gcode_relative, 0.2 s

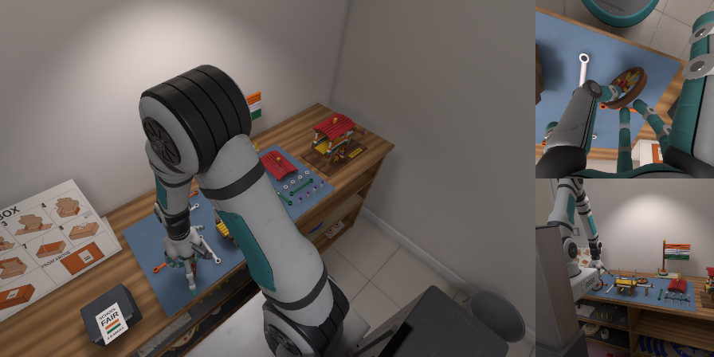R 441 98 108, -1 10 -100, 59 81 7, 27, tips 0 -21 146, 112 -36 130, 13 17 147, -13 18 147, -113 -36 129. Base. Camera 2 136 887, 51 -43 -74, -65 -76 0

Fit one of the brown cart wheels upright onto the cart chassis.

G91 G1 X-2.2 Y2.6 Z0.9 A-4.4 B-0.8 C0.7 S20.8
M100 (thumb) 0.0 3.1 0.0
M100 (middle) -2.3 -2.8 0.0
M100 (ring) 2.0 -3.2 0.5
